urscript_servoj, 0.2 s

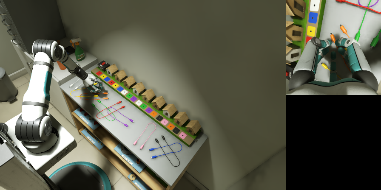R joints -40 56 93 -56 43 -48, 586 260 69, 40 -40 -82, -58 58 -57, 27, tips 0 -22 147, 20 -7 147, 13 17 147, -13 18 146, -21 -6 147. Torso joints 774. Base. Camera 17 -603 1203, 51 39 -77, 66 -75 6
servoj([-0.7025, 0.9853, 1.6196, -0.9851, 0.7518, -0.8409])
rq_move(211)
set_thumb([0.000, -0.022, 0.147])
set_index([0.020, -0.007, 0.147])
set_middle([0.013, 0.017, 0.147])
set_ring([-0.013, 0.018, 0.146])
set_little([-0.021, -0.006, 0.147])
set_torso([0.774])
set_base([0.000, 0.000, 0.0000])

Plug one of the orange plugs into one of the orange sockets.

servoj([-0.6605, 1.0689, 1.5275, -0.9592, 0.7707, -0.8300])
rq_move(210)
set_index([0.020, -0.007, 0.146])
set_ring([-0.013, 0.018, 0.147])
set_base([0.000, 0.000, 0.0001])
